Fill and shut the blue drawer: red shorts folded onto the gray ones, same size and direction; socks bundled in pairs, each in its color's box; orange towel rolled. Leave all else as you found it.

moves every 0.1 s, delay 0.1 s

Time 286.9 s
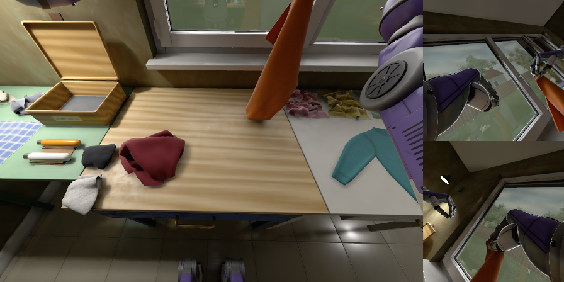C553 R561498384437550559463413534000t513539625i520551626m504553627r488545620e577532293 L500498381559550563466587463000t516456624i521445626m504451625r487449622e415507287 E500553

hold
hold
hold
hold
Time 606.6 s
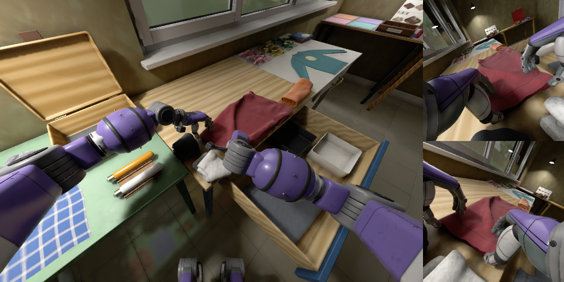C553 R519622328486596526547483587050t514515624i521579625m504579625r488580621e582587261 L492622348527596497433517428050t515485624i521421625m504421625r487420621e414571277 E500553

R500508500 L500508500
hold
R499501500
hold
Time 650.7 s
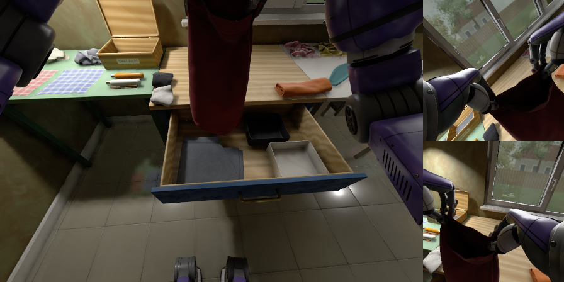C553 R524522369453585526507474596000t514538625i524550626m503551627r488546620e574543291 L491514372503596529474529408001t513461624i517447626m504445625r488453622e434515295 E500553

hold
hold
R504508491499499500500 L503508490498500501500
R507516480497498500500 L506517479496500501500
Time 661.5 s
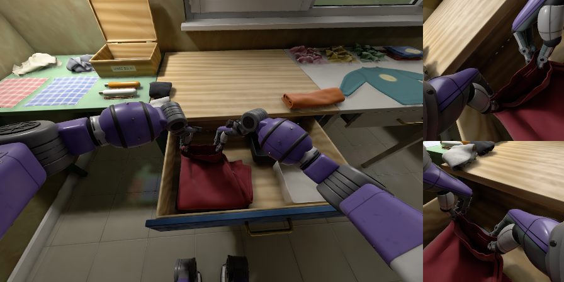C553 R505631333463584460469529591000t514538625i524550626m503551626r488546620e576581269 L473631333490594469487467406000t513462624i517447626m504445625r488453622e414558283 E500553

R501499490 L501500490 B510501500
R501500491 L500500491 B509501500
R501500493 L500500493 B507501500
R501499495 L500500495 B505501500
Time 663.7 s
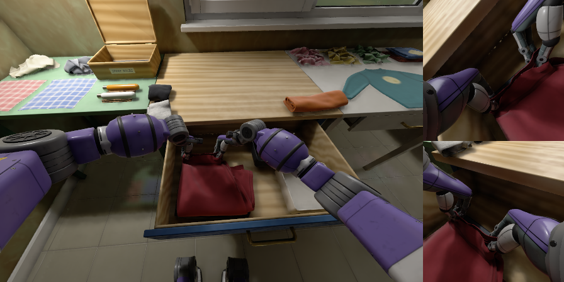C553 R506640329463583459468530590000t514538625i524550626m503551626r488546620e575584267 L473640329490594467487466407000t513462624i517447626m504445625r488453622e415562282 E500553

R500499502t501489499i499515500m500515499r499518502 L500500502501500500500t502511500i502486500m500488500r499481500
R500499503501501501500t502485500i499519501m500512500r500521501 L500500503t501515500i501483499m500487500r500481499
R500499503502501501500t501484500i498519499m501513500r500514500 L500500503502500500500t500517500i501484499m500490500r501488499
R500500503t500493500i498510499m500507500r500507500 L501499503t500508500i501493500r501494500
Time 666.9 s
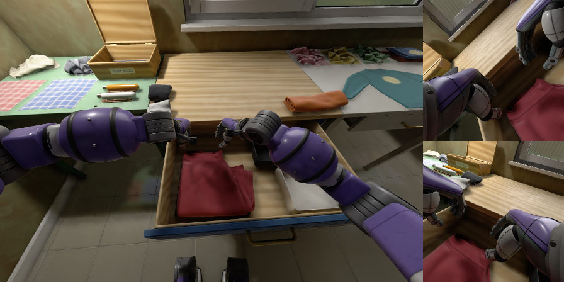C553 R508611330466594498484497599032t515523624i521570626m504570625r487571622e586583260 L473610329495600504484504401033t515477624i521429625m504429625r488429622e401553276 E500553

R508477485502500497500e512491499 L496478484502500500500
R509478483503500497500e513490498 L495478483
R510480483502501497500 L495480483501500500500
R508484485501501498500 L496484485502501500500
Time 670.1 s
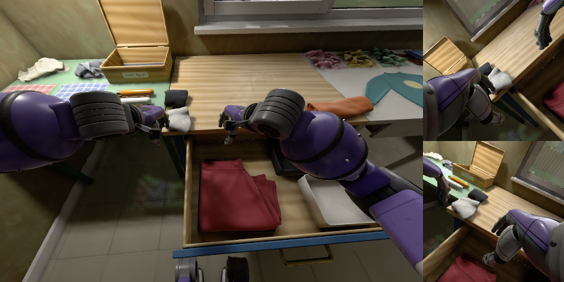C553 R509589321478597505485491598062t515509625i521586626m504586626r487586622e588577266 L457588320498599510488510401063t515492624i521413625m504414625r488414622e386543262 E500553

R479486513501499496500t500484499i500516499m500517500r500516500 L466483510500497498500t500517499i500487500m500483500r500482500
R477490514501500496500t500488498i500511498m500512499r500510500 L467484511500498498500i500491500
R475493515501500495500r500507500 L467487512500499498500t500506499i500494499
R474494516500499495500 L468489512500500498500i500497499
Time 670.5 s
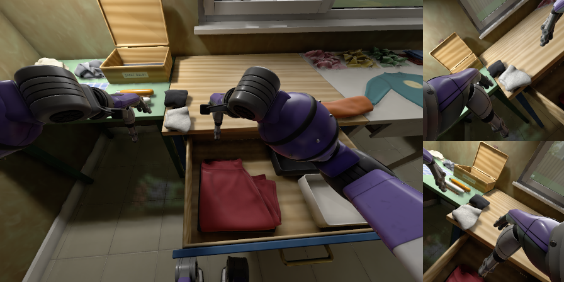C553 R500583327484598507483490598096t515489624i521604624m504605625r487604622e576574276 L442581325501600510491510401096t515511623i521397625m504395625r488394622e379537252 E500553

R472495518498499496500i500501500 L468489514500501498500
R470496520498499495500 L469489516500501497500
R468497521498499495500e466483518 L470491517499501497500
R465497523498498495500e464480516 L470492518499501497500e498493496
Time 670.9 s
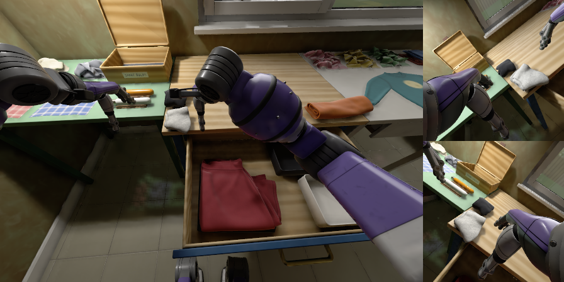C553 R488581335492600504481495598096t515488623i521606624m504606625r487606622e562569284 L429576331505599509490510401096t515513623i521395624m504394625r488394622e376534245 E500553

R464497525499498496500 L470493519500502498500
R464498525499499496500 L472494519500502498500
R470499521499499497500 L478496516499501498500
R478500515499499498500e478482506 L485498512
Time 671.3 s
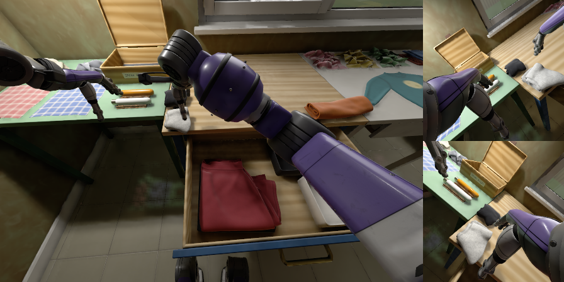C553 R473581346499600500479500598096t515488623i521606624m504606625r487606622e545560291 L417574339509599508488509401096t515513623i521395624m504394625r488394622e376532244 E500553

R489500508500500499500 L492499507500500499500
L498499502
R500499500
hold
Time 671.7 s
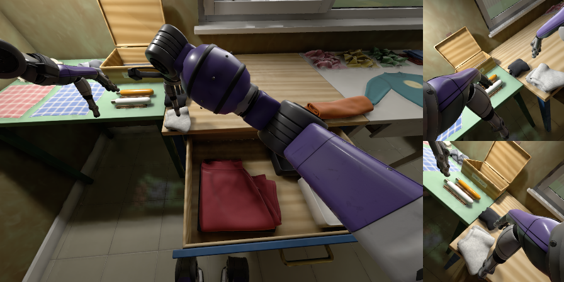C553 R469580349500600500479500598096t515488623i521606624m504606625r487606622e538555292 L414573342510599507488508401096t515513623i521395624m504394625r488394622e376532246 E500553

hold
Rt500497499i500504498m500502500r500501500
Rt500489495i500512494m500508496r500505497
Rt500482490i500520487m500517490r500513492
Rt500481487i500521485m500517487r501516489
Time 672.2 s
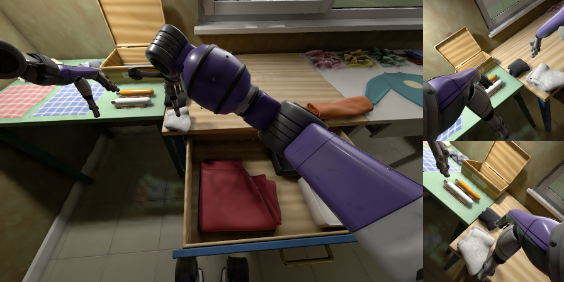C553 R469580349500600500479500598096t515480620i521612622m504612622r487610620e538555292 L414573342510599507488509401096t515513623i521395624m504394625r488394622e376532246 E500553

Rt500487489r501515489
Rt503493493i500506494m500509493
Rt502497497i500502497r500508494
Rt498499498
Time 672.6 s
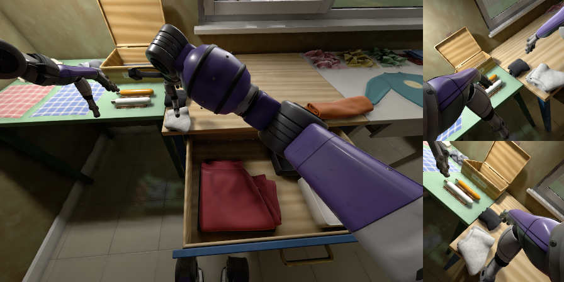C553 R469580349500600500479500598096t517464607i521629608m504629610r488627608e538555292 L414573342510599507488508401096t515513623i521395624m504394625r488394622e376532246 E500553

R499501500t498503502i500496504m500496503r500497503
R498505502500501500500t499509507i500493506m500494505r500494505
R496511503500502500500t500510508i500495505m500494505r500494505e497498500
R493516504500504500500t500503503i500494504m500495504r500495504e496495501
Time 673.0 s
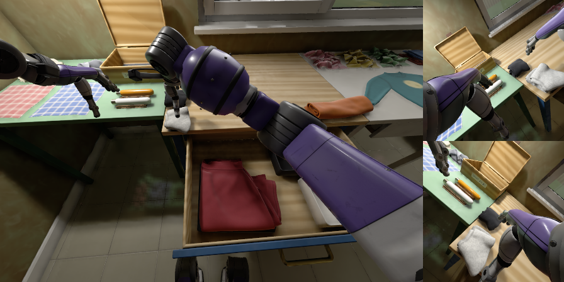C553 R468582349500600500480500598096t515469611i521624612m504626613r488625610e538556292 L414573342510599507488508401096t515513623i521395624m504394625r488394622e376533246 E500553

R492518506500505500500t500500501i500496503m500496503e494494501
R492520506500505500500t500500499e492495501
R492519506500505500500t500502501e491495500
R493516504501504500500t500500499i500499500m500499500e492496500
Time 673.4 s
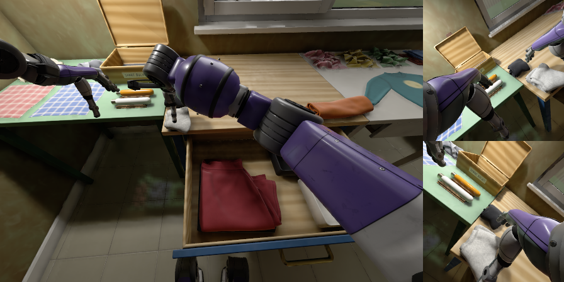C553 R465590352500600499487501599096t515471613i521620615m504621616r488621613e535553293 L414573342510599507488508401096t515513623i521395624m504394625r488394622e376532246 E500553

R496511503501503500500t500504502i500496502m500497501e495497500
R498505502t500501501i500501500m501500500
Rm500501500
R500500500t500498499i500499500m500500501
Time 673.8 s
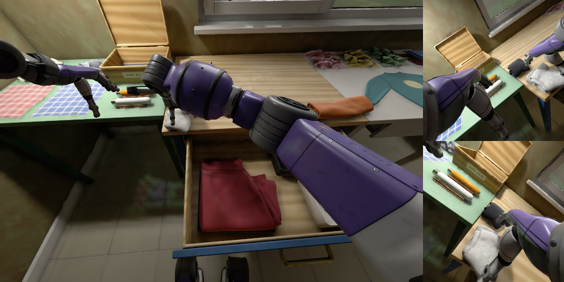C553 R463594353500600500490500600096t515474615i521619616m504620617r488621613e532552293 L414573342510599507488508401096t515513623i521395624m504394625r488394622e376532246 E500553

Rt500505502i500495502m500497501
R500502500t499500500i500501500m500500499
R500509500t500499500i500503499m500501499e500499500
R499518501e500498500
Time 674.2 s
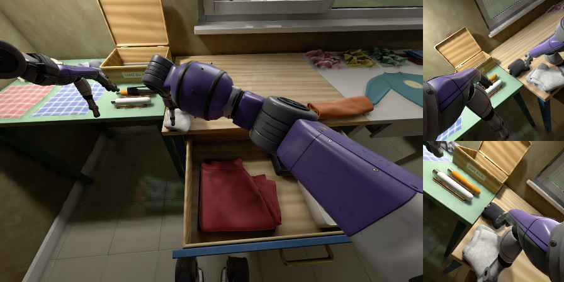C553 R463595353500600500490500600096t515475616i521618616m504619617r488621613e532552293 L414573342510599507488509401096t515513623i521395624m504394625r488394622e376533246 E500553

R500521502e500499500
R500522501e499500500
R500521501e498503499
R499520501
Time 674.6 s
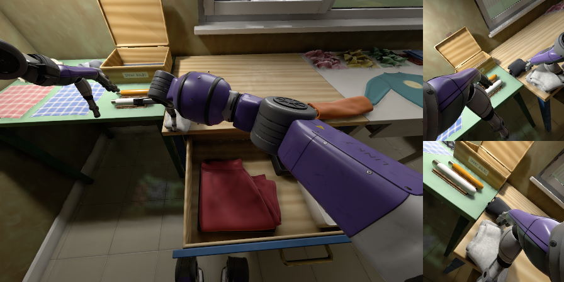C553 R463604354501600500490500600096t515474615i521620616m504620616r488621613e532552293 L414573342510599507488508401096t515513623i521395624m504394625r488394622e376533246 E500553

R499512500
R500504500
hold
hold
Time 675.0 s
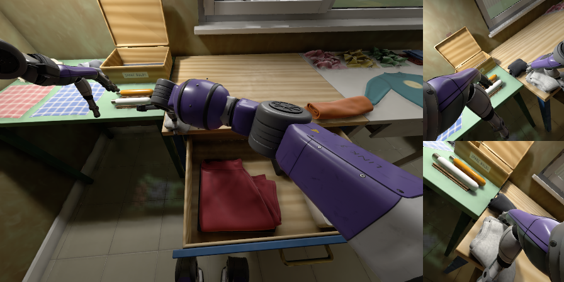C553 R463608354500600500490500600096t515474615i521620616m504620616r488621613e531554292 L414573342510599507488509401096t515513623i521395624m504394625r488394622e376533246 E500553

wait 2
R500498500t500503502i500496503m500498502r500496502
R500497500t500509505i500490506m500492506r500491506
R500496500t500512507i500486508m500488508r500488508
R500496500i500487506m500488506r499488506
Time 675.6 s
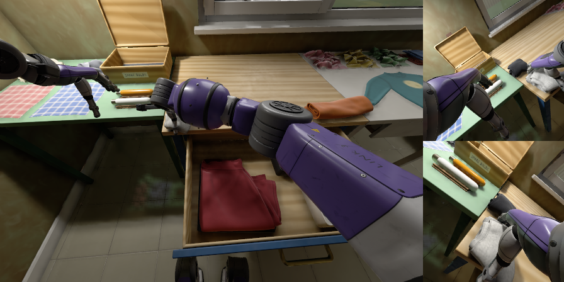C553 R463608354500600500490500600096t515479619i521613620m504615621r488615617e531553292 L414573342510599507488509401096t515513623i521395624m504394625r488394622e376532246 E500553

Rt500505503i500487504m500487503r499487503
Rt500508503i500490502m500488501r500488501
Rt500512502i500491500m500489500r500489500
Rt500511501i500489500m500488500r500488500
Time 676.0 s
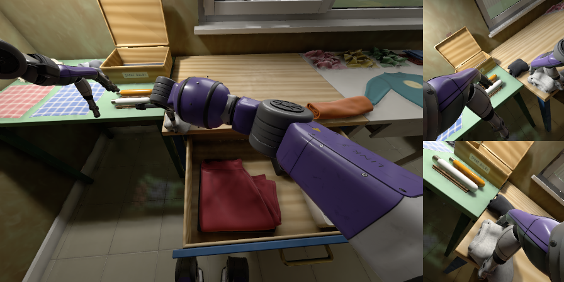C553 R463607354500600500490500600093t515490624i521597626m504598625r487599622e531553292 L414573342510599507488508401096t515513623i521395624m504394625r488394622e376532246 E500553

Rt500511500i500489500m500488500r500488500
Rt500512500i500488500m500488500r500488500
Rt500513500i500488500m500488500r500488500
Rt500513500i500488500m500488500r500488500
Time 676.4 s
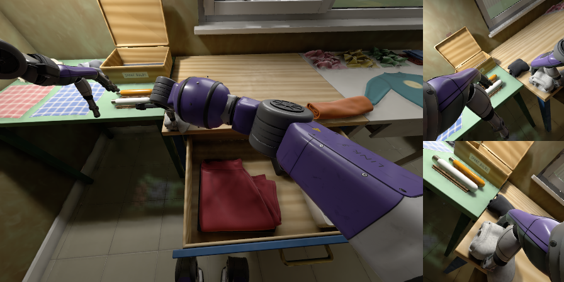C553 R463607354500600500490500600063t515505624i521583625m504583625r487583622e531553292 L414573342510599507488508401096t515513623i521395624m504394625r488394622e376532246 E500553

Rt500512500i500495500m500493500r500495500
Rt500511500i500495500m500495500r500495500
Rt500501500m500499500r500494500
Rt500499500i500499500r500495500
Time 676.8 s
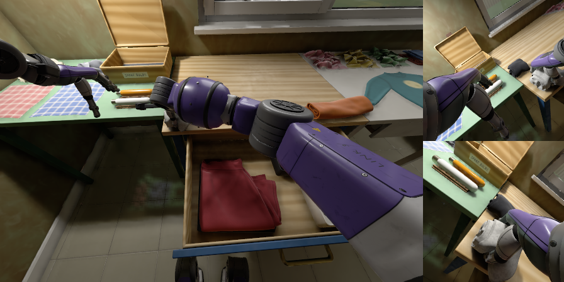C553 R463607354500600500490500600040t515518624i521574626m504573625r487574622e531553292 L414573342510599507488508401096t515513623i521395624m504394625r488394622e376532246 E500553

Rt500504500i500498500m500498500r500499500
Rt500505500
Rt500505500r500501500
Rt500504499i500496499r500495500
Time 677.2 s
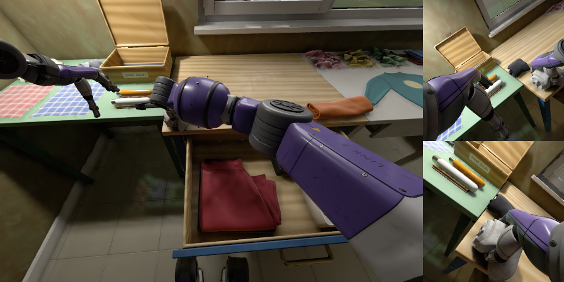C553 R463607354500600500490500600037t515519625i521572626m504572625r487571622e531553292 L414573342510599507488508401096t515513623i521395624m504394625r488394622e376532246 E500553

Rt500509499i500494499m500497500r500494500
hold
Rt500505500r500497500
Ri500498500m500498500r500496500
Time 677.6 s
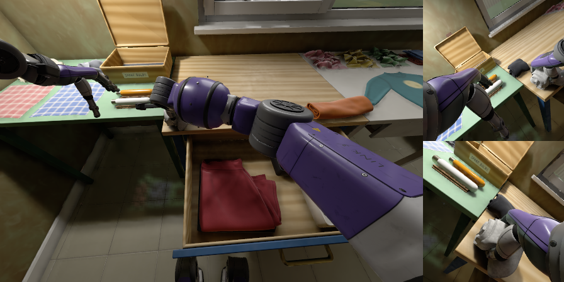C553 R463607354500600500490500600027t515526624i521567625m504569625r487566622e531553292 L414573342510599507488508401096t515513623i521395624m504394625r488394622e376532246 E500553

Rt500501500m500498500
Rm500498500r500497500
Rt500501500i500498500m500498500r500498500
Rr500498500
hold
Rm500499500r500498500
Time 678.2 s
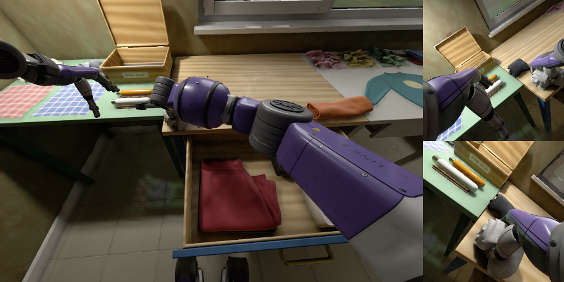C553 R463607354500600500490500600025t515525624i521565625m504566625r487561622e531553292 L414573342510599507488508401096t515513623i521395624m504394625r488394622e376532246 E500553

hold
Lt500501500i500498499
Lt500506498i500492496m500495498r500498499
Lt500515492i500483490m500488493r500492495
Lt502519488i500479487m500481487r500485490
Lt500516487i500482485m500482486r500484489
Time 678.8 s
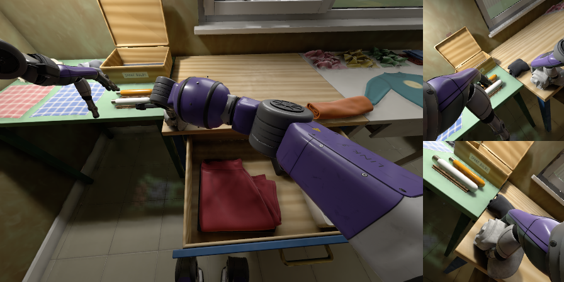C553 R463607354500600500490500600025t515525624i521565625m504566625r487560622e531553292 L414573342510599507488509401096t515520620i521389622m504388623r488391620e376532246 E500553

Lt499509491i500488489r500485488
Li500497494m500494495r500490492
Lt498502498i500498497
Lt500501499
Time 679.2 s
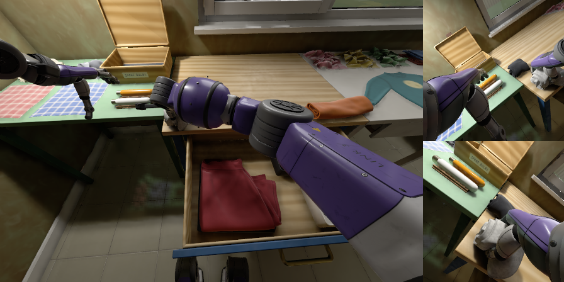C553 R463607354500600500490500600025t515525624i521565625m504566625r487560622e531553292 L414573342510599507488508401096t515536607i521371608m504370609r487371606e376532246 E500553

R500494500 L500501506500500501500t501496504i500504504m500505504r500505504
R501484500t500501500e504486505 L501501517500499501500i500504504
R503475499e508479508 L503501529500498501500t500496504i500505504m500505504r500505504
R506469498e511480507 L505502536499497502500t500497503i500503502m500503503r500503502
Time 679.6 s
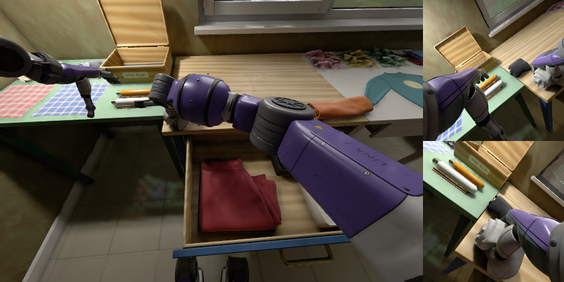C553 R463604354500600501490500600025t515525625i521565625m504566625r487560622e532551293 L414573345509599507488508401096t515533610i521374611m504373611r488373608e378533249 E500553

R508470496e513485505 L508503537499497503500t500499500m501500500
R511476495499501500500e515489504 L510503533500497503500t500495503i500505503m500502501
R516485493e520494503 L512504528500497502500t500499501i501500500m499500500
R523487491500501500500e527496503 L515504525500497502500t500497502i500502501m500502501
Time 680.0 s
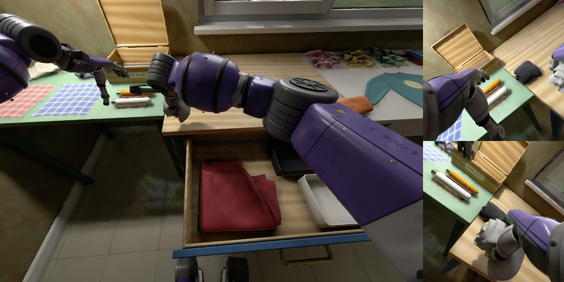C553 R466592352500600500491500600026t515525625i521565625m504566625r487560622e538544295 L417574360506600506492506401096t515530612i521378613m504376613r488376610e385535263 E500553

R530489489500501500500e533497502 L519504523500497502500t500501499i500498499m500500501
R537491486499502500500e538498500 L521505521499497502500t500499501i500501501m500501501
R542492484e543504496 L522505520499497502500t500501499i500499499
R543494483499501500500 L523506518500497502500
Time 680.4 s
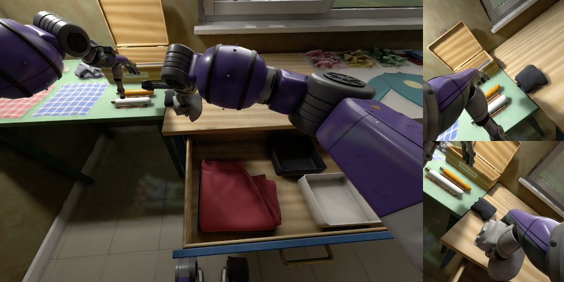C553 R479587347500600501493499600026t515525625i521565625m504566625r487560622e552542296 L425576370504600505497505400096t515529613i521378614m504377614r488376610e394535274 E500553

R545496483 L524507517500497501500
R545497482499502499500 L524507516500497501500i500499500m500499500
R543498482 L523507515500498502500
R540499483500502500500e539499484 L523508514499498501500
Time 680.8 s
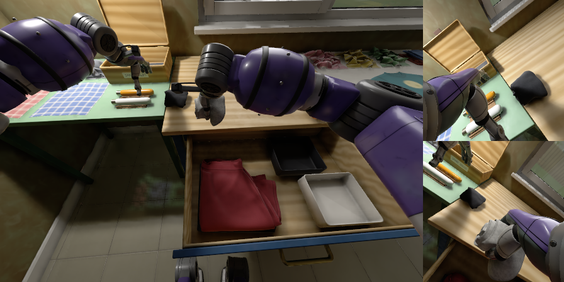C553 R498584339500600500495500600026t515525625i521565625m504566625r487560622e571545292 L435579378501600504501504400096t515529612i521377613m504377614r488376610e404536283 E500553

R537500484e536498483 L521509512499498501500
R537501483499501500500e535498481 L521511512499498500500
R536501483499502499500 L521512511500498500500
R537500483499502499500 L522514511500498500500
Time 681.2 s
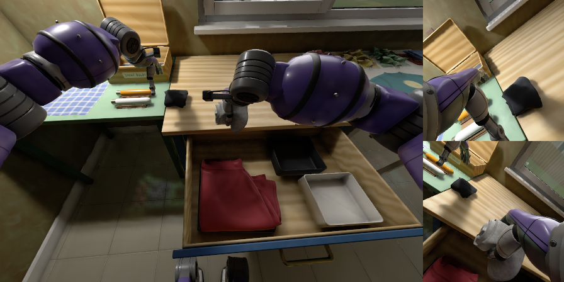C553 R515584332500600501497499600026t515525625i521565625m504566625r487560622e588544284 L444583383500600502504502400096t515529612i521377613m504376614r488376610e415537289 E500553

R536500483499502500500 L521515510499498500500
R536500482 L521516509
R532500484500501500500 L519514508499499501500
R524500487500501500500 L514511505
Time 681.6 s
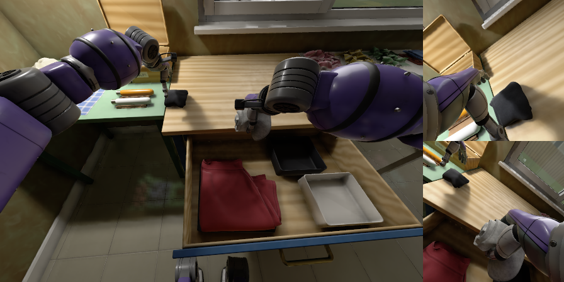C553 R530584324500600500500500600025t515525625i521565625m504566625r487560622e602543273 L454590388500600501506501400096t515529612i521377613m504376614r488376610e426540293 E500553

R515500492 L509507503500499500500
R506500497
hold
L500500500
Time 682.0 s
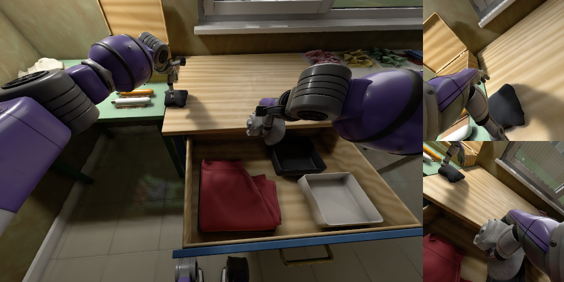C553 R538584320500600500500500600025t515525625i521565625m504566625r487560622e608543266 L458593389500600500508500400096t515529612i521377613m504376614r488376610e432541295 E500553

hold
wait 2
R501500501
hold
hold
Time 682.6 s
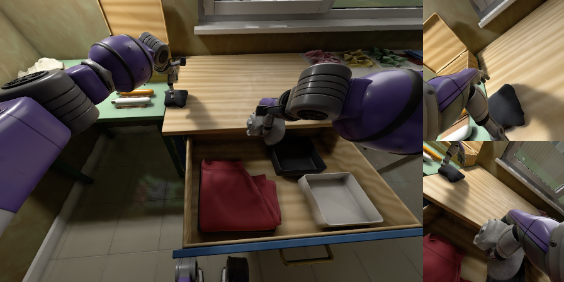C553 R538584320500600500500500600025t515525625i521565625m504566625r487560622e608543266 L458593389500600500508500400096t515529612i521377613m504376614r488376610e432541295 E500553

hold
L500510501e502501500
Re500495501 L500520501
L500524501
L500524501
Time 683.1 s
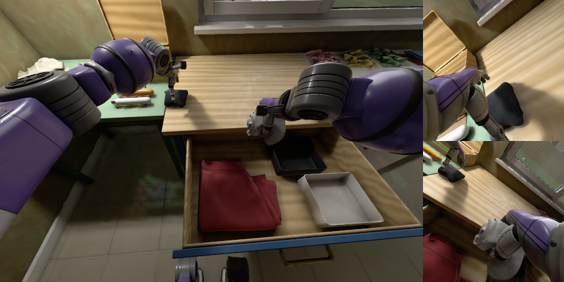C553 R538584320500600500500500600025t515525625i521565625m504566625r487560622e608542266 L458597389500600500508500400096t515529612i521377613m504376614r488376610e433542295 E500553

L501523501
L500522500
L500514500
hold
